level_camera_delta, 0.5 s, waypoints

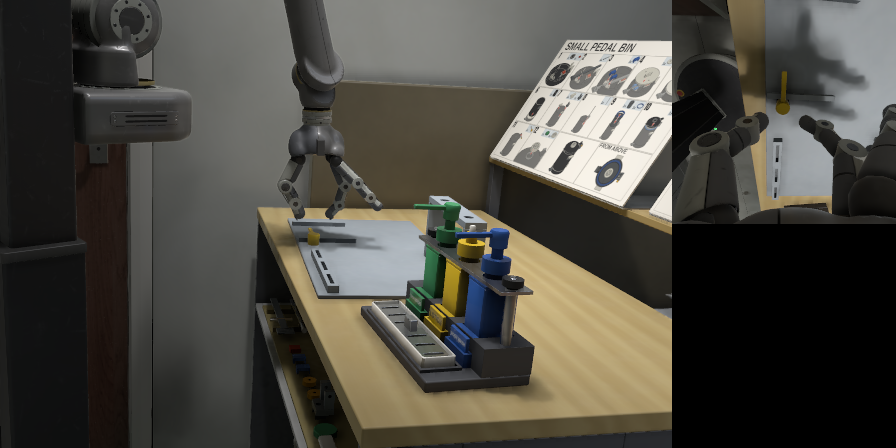R -22 329 1452, 4 100 1, 98 -4 17, 41, tips 0 -33 176, 30 124 157, 0 31 178, -30 125 157. Base. Camera 1234, 2 24 97, 100 -6 0

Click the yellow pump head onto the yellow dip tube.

R500546500500500500501t500500500i500500500m500500500r500500500 B500500500
